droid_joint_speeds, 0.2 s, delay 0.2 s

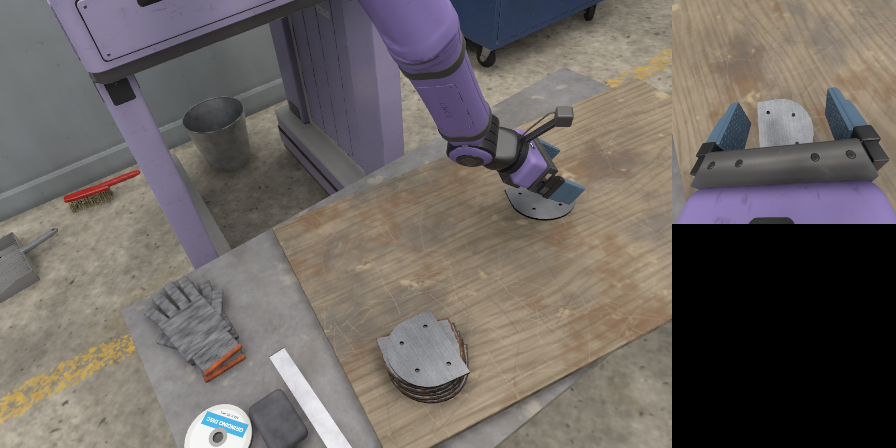R joints -6 103 29 85 -39 -38 145, 711 336 88, 35 74 -57, 91 -42 1, 94. Camera 1154 -263 715, -65 26 -71, 49 86 -14

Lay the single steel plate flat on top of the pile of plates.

[-0.06, 0.14, 0.03, -0.18, -0.03, 0.03, 0.01, 0.00]
